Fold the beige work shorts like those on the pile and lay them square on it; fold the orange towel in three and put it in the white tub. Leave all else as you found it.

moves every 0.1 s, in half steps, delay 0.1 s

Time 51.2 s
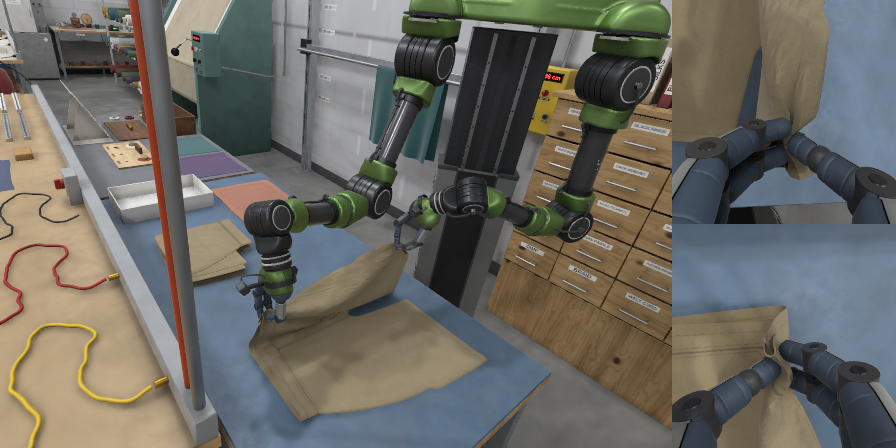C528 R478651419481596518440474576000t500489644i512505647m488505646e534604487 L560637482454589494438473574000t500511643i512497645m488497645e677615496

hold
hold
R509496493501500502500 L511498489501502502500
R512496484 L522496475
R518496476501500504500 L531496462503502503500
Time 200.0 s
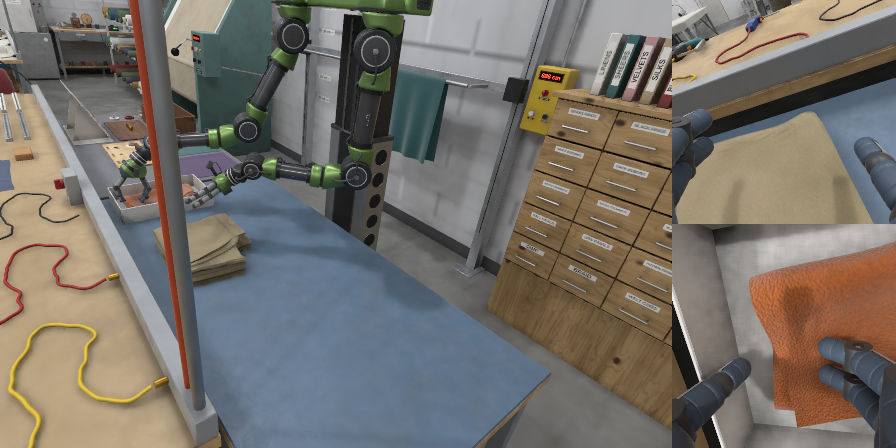C528 R321672592485598488578519560051t500466646i512534647m488534647e425606633 L396646543428538442455539580109t500564645i512438647m488438647e531615560

R501464498495500505500
R501462498495500505500
R502460499
R502456499
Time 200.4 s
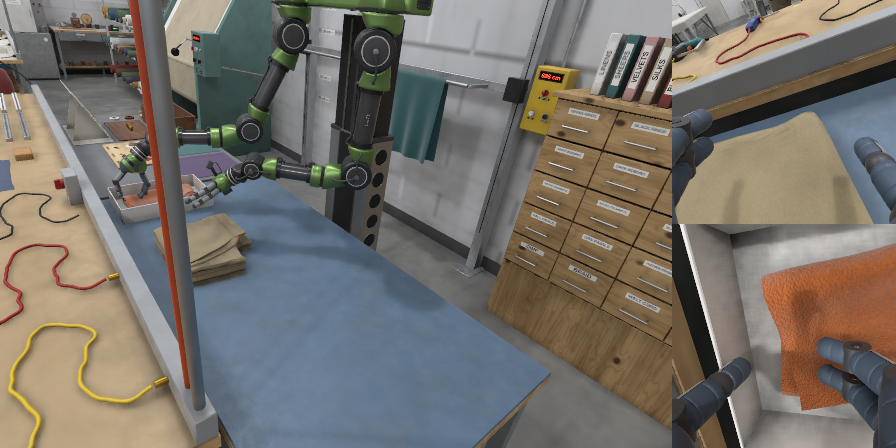C528 R321666591482597485577523559051t500466646i512533647m488533647e427607634 L396646543428538442455539580109t500564645i512438647m488438647e531615560

R504450501501500504500
R509444504504500505500
R516434506506502507500
R521426509510504507500
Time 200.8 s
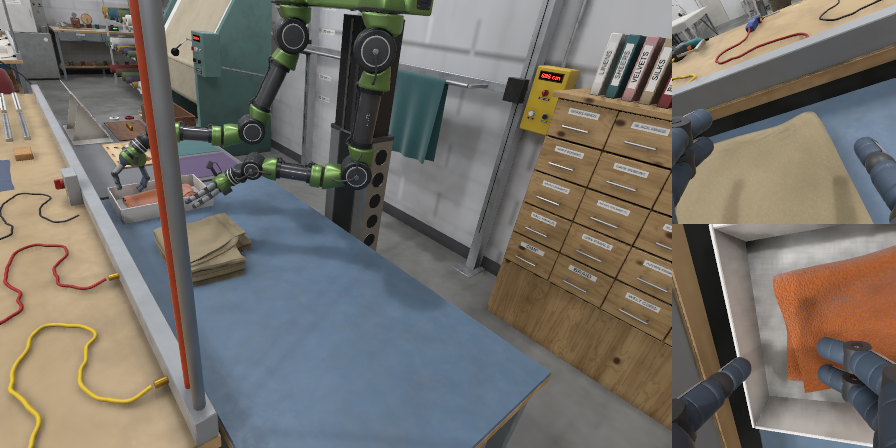C528 R322659592480597486577524560051t500466646i512533647m488533647e429607635 L396646543428538442455539580109t500564645i512438647m488438647e531615560

R527420509513504509500
R532418510515504510500
R532418512514504513500
R532424512513504511500
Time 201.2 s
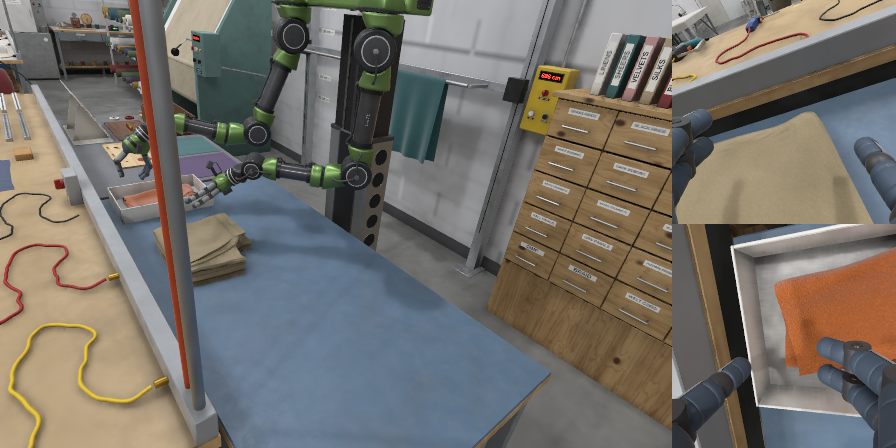C528 R325646593475596493576524560051t500466646i512533647m488533647e434609635 L396646543428538442455539580109t500564645i512438647m488438647e531615560

R532432512513504509500
R530438512510504507500
R530442512510504507500
R530444512510504507500
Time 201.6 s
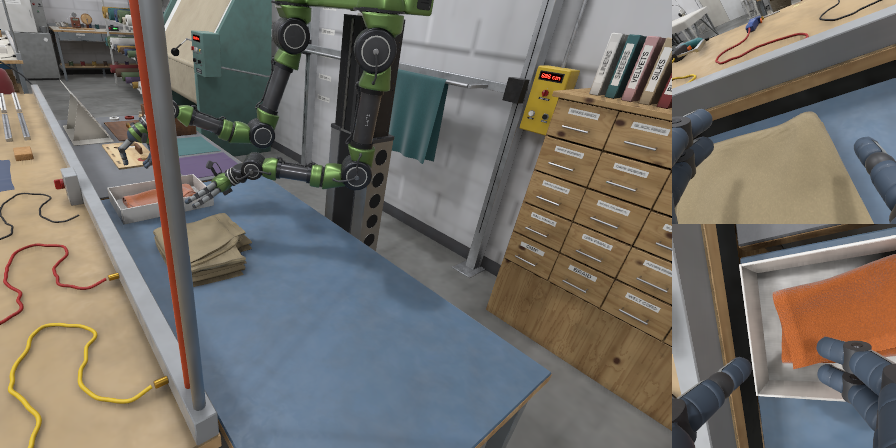C528 R330635596469595500577525560051t500466646i512533647m488533647e438611635 L396646543428538442455539580109t500564645i512438647m488438647e531615560

R532448512510502506500
R535450513510502506500
R535452513509502504500
R535454513509504504500
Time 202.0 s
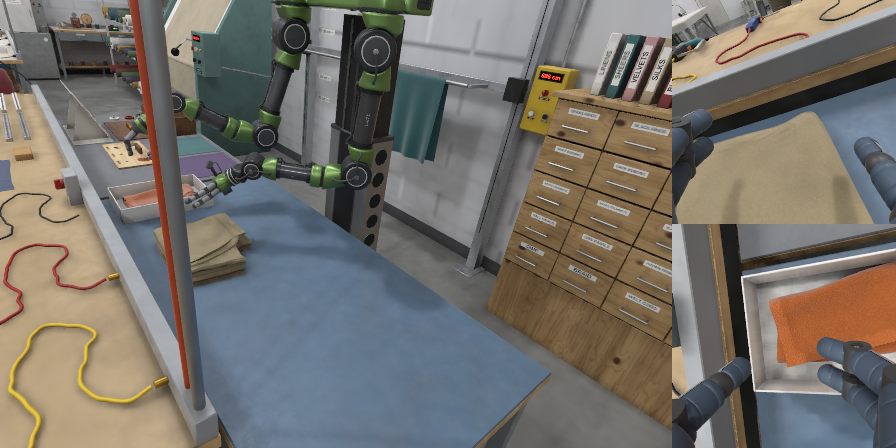C528 R335627598466594506576524560051t500466646i512533647m488533647e441611636 L396646543428538442455539580109t500564645i512438647m488438647e531615560

R535458513509502504500
R537460513509502504500
R537464515509502504500
R537466513509502502500
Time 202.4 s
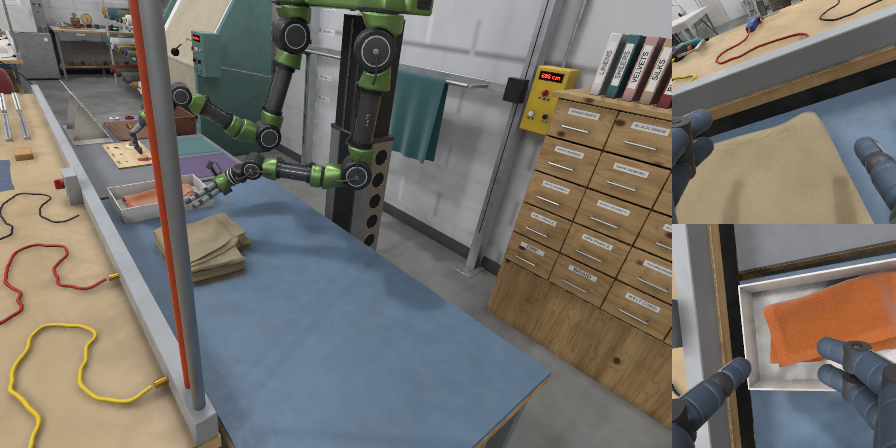C528 R340620600464593511577523560051t500466646i512533647m488533647e444612636 L396646543428538442455539580109t500564645i512438647m488438647e531615560

R528476511
hold
hold
hold
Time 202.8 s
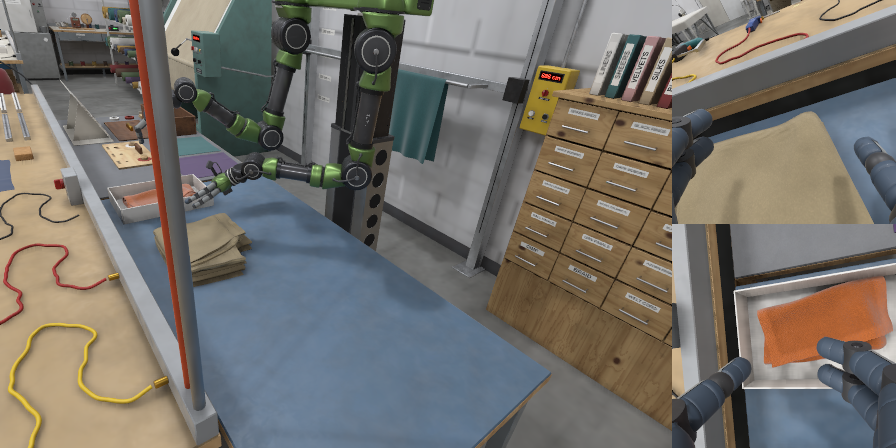C528 R344617602464592514577521560051t500466646i512533647m488533647e445613636 L396646543428538442455539580109t500564645i512438647m488438647e531615560

hold
B499500500
B491500500
B476500500
B461500499
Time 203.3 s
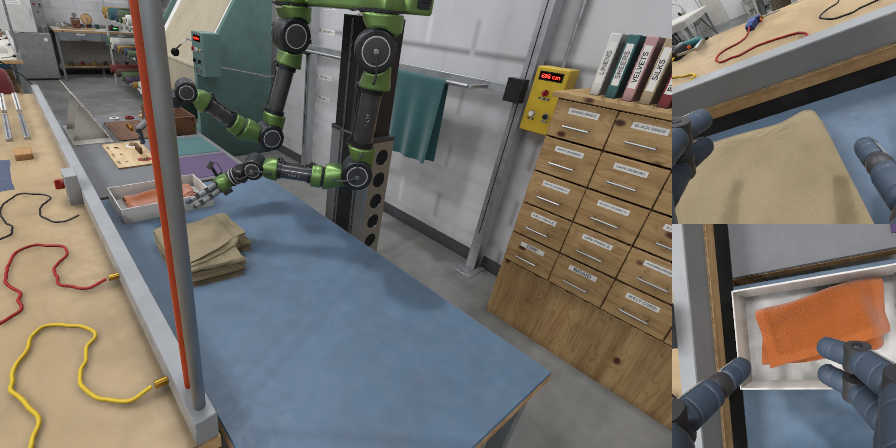C528 R345618603464592514577521560051t500466646i512533647m488533647e446612637 L398646543428538442455539580109t500564645i512438647m488438647e532615560

B451500499
B447500499
B449500499
B458501499
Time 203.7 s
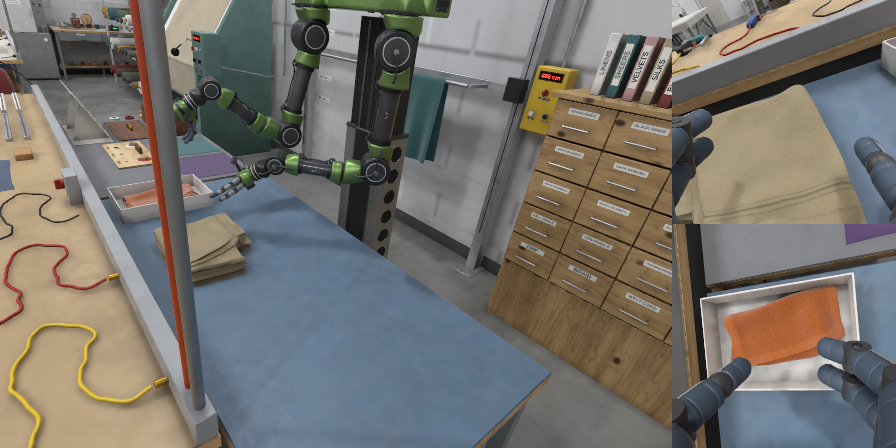C528 R364616618463592514577522560051t500466646i512533647m488533647e462613650 L416645559428537442455539580109t500564645i512438647m488438647e548615573

B473501500
B490500500
hold
hold
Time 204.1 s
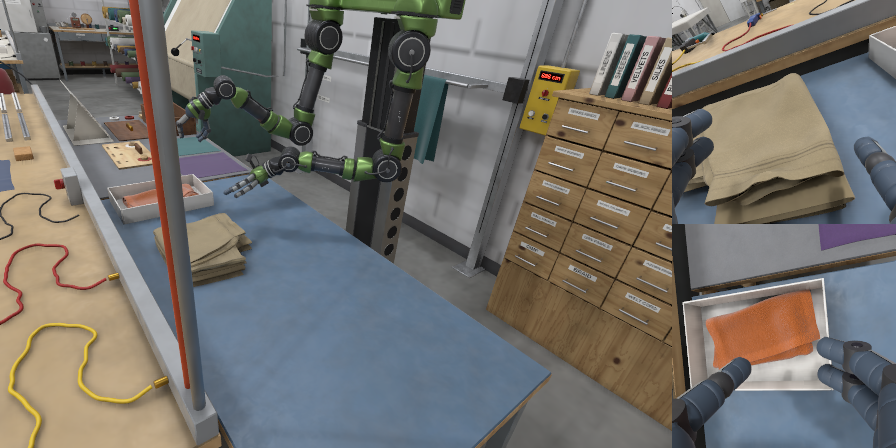C528 R371616624463592514577522560051t500466646i512533647m488533647e472612658 L424645565428537442455539580109t500564645i512438647m488438647e557615581

hold
hold
hold
hold
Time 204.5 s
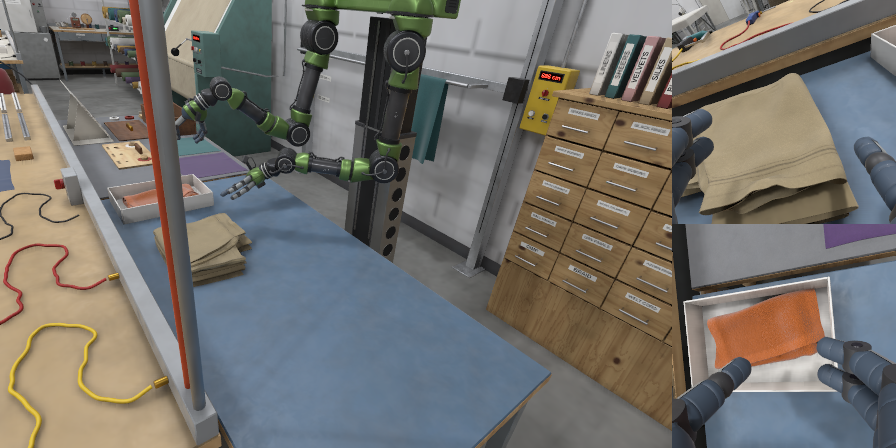C528 R370617623464592514577521560051t500466646i512533647m488533647e471613658 L422646564428538442455539581109t500564645i512438647m488438647e557615580

hold
hold
hold
hold
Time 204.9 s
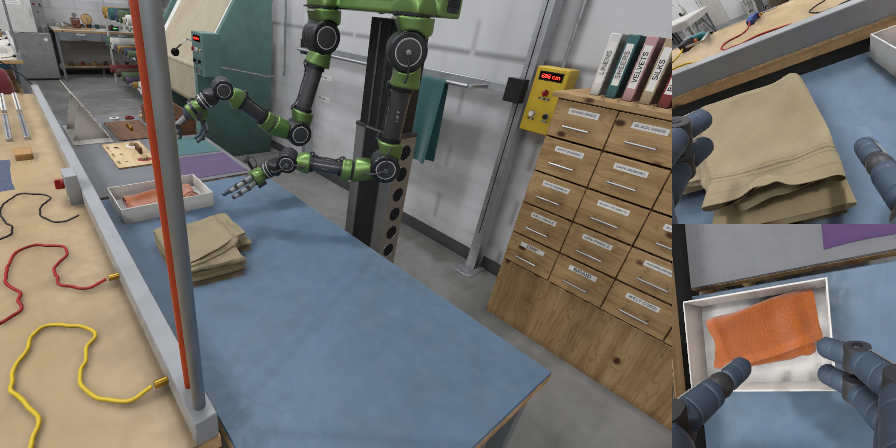C528 R370617623464592514577521560051t500466646i512533647m488533647e472612658 L422646564428538442455539581109t500564645i512438647m488438647e557615581

hold
hold
B496500500
B484500500
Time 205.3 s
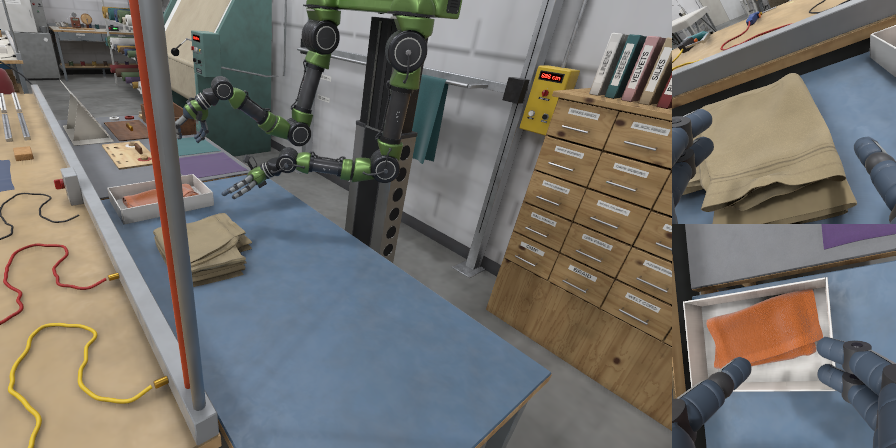C528 R370617624464592514577521560051t500466646i512533647m488533647e472613658 L423646564428538442455539581109t500564645i512438647m488438647e557615581

B468500500
B456500500
B449500500
B449500500
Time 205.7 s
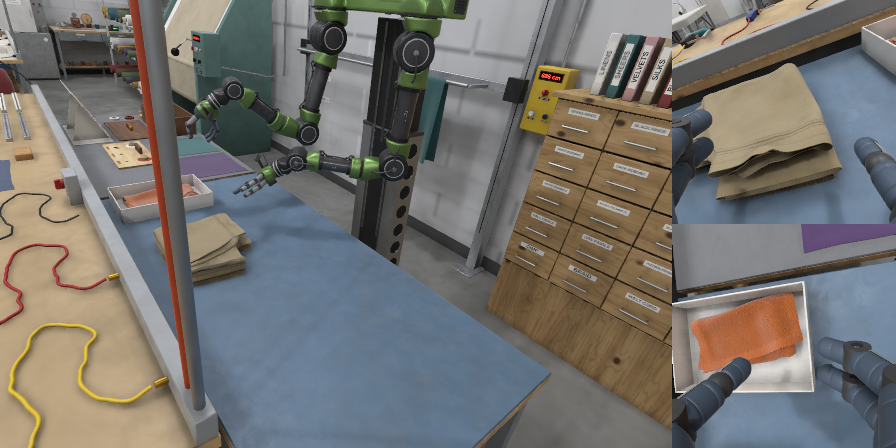C528 R381617633464592514577521560051t500466646i512533647m488533647e482613666 L434646573428538442456539581109t500564645i512438647m488438647e567615588

B457500501
B472499501
B488499500
hold
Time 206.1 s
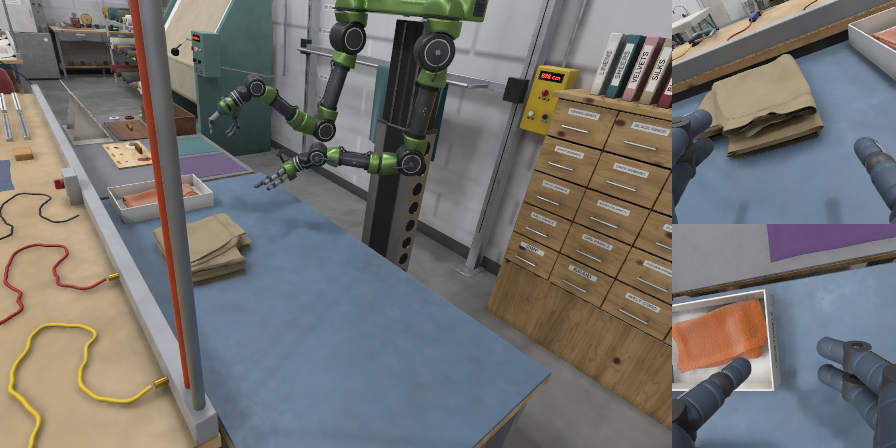C528 R396616644463592514577522560051t500466646i512533647m488533647e495612677 L448645585428537442455539580109t500564645i512438647m488438647e581615600

hold
hold
hold
R512492507
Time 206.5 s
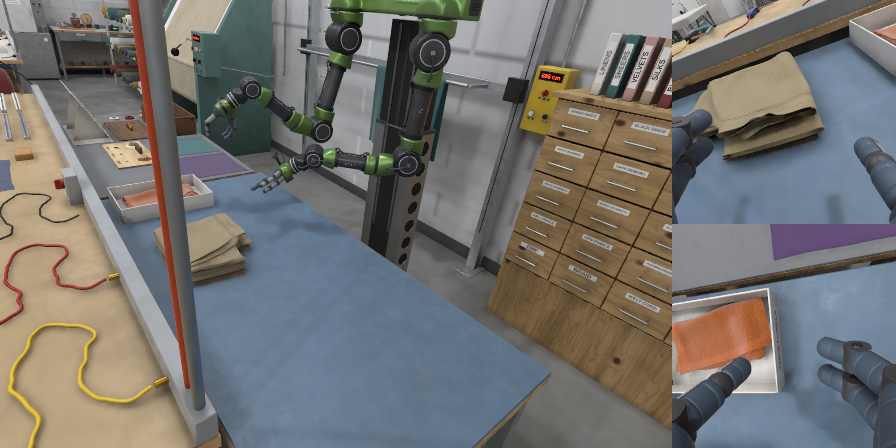C528 R393618642464592514577521560051t500466646i512533647m488533647e495612677 L445646583428538442455539581109t500564645i512438647m488438647e581615600

hold
hold
hold
hold
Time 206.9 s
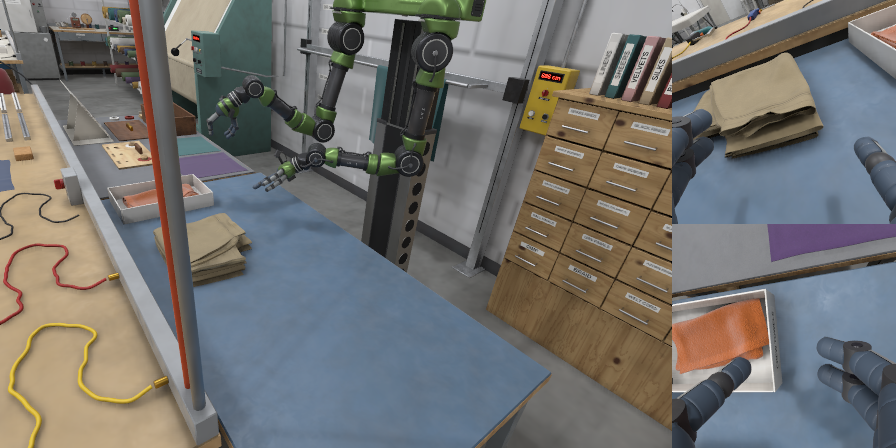C528 R394617643464592514577521560051t500466646i512533647m488533647e496612677 L447646584428538442455539580109t500564645i512438647m488438647e581615600

hold
hold
hold
hold
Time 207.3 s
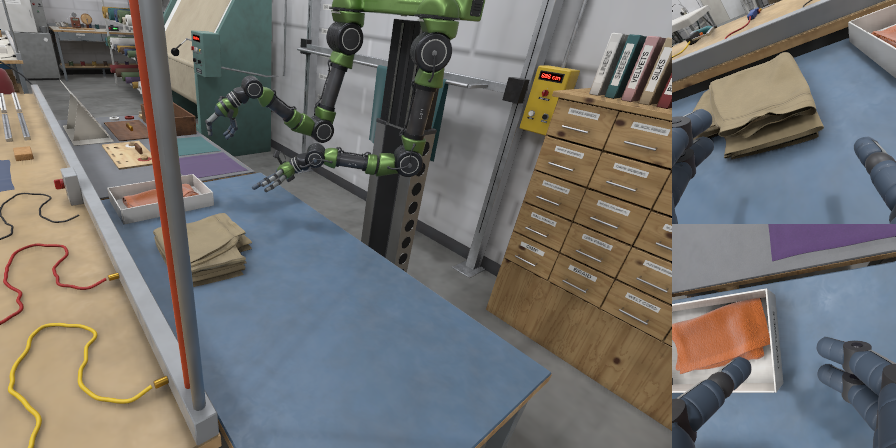C528 R394617643464592514577521560051t500466646i512533647m488533647e496612677 L446646584428538442455539580109t500564645i512438647m488438647e581615600

hold
hold
hold
hold
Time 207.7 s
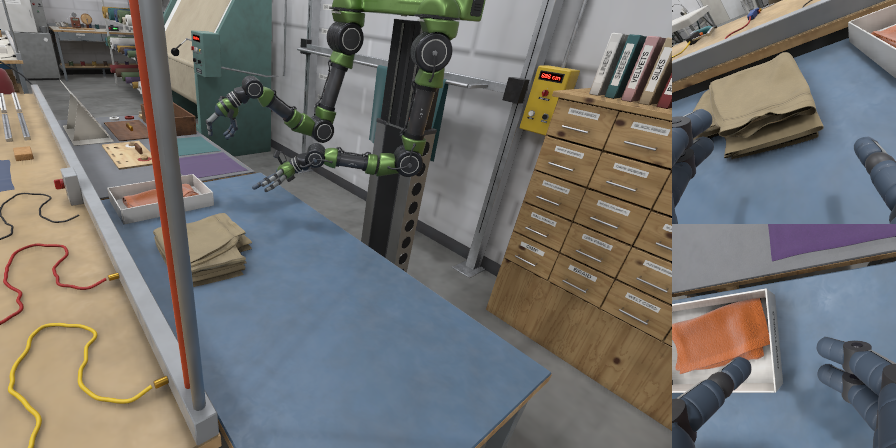C528 R394617643464592514577521560051t500466646i512533647m488533647e496612677 L446646584428538442455539581109t500564645i512438647m488438647e581615600

hold
hold
hold
hold
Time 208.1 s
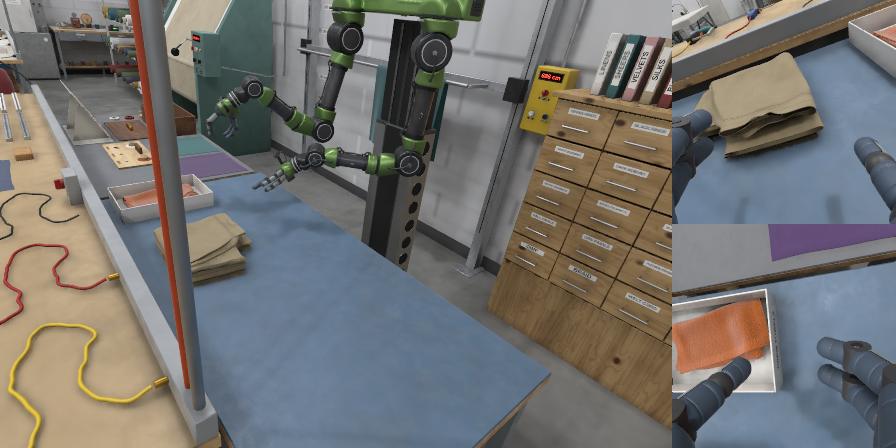C528 R394617643464592514577521560051t500466646i512533647m488533647e496612677 L447646584428538442455539580109t500564645i512438647m488438647e581615600

hold
R502498499
hold
hold
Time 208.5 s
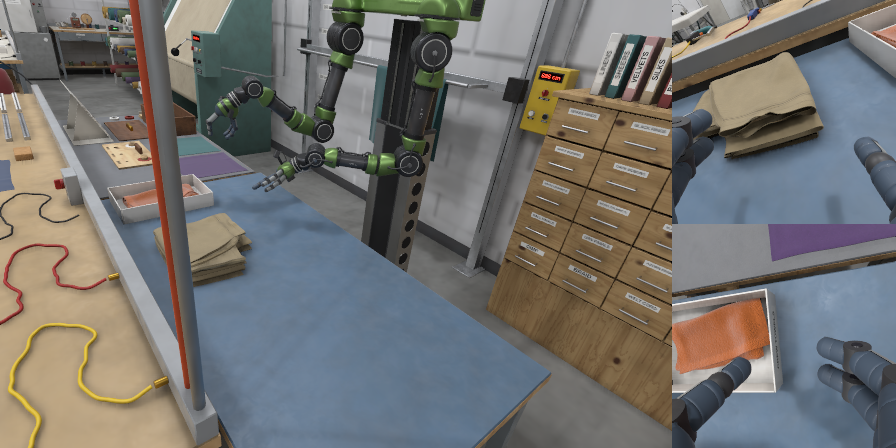C528 R394617643464592514577521560051t500466646i512533647m488533647e496612677 L446646584428538442455539580109t500564645i512438647m488438647e581615600

done
